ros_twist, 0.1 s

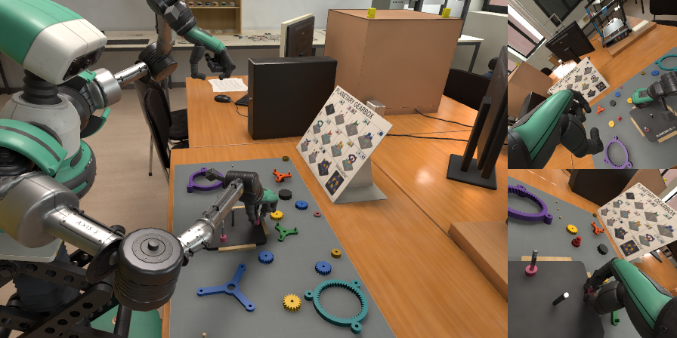R 556 3 769, 1 7 -100, 64 77 6, 6, tips 16 33 124, 25 52 126, 6 56 125, -11 43 56, -22 42 51. L 456 130 1129, 0 0 -100, -100 0 0, 19, tips 17 -23 106, 17 -70 108, 6 -44 74, -10 -40 66, -22 -38 60. Base. Camera 401 -784 1377, 16 86 -49, 98 -17 2

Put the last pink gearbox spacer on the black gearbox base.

right_twist: {linear: {x: 0.000, y: 0.000, z: 0.000}, angular: {x: 0.00, y: 0.00, z: 0.00}}
right_gripper: {position: 0.000}
right_thumb: {thumb_x: -0.019, thumb_y: -0.060, thumb_z: 0.010}
right_index: {index_x: 0.010, index_y: 0.020, index_z: 0.010}
right_middle: {middle_x: 0.009, middle_y: 0.029, middle_z: 0.009}
right_ring: {ring_x: 0.012, ring_y: -0.003, ring_z: 0.001}
right_little: {little_x: 0.000, little_y: 0.000, little_z: 0.000}
left_twist: {linear: {x: 0.071, y: -0.021, z: -0.071}, angular: {x: 0.00, y: 0.00, z: -0.09}}
left_gripper: {position: 0.019}
left_thumb: {thumb_x: 0.000, thumb_y: 0.000, thumb_z: 0.000}
left_index: {index_x: 0.000, index_y: 0.000, index_z: 0.000}
left_middle: {middle_x: 0.000, middle_y: 0.000, middle_z: 0.000}
left_ring: {ring_x: 0.000, ring_y: 0.000, ring_z: 0.000}
left_little: {little_x: 0.000, little_y: 0.000, little_z: 0.000}
cmd_vel: {linear: {x: 0.000, y: 0.000}, angular: {z: 0.00}}
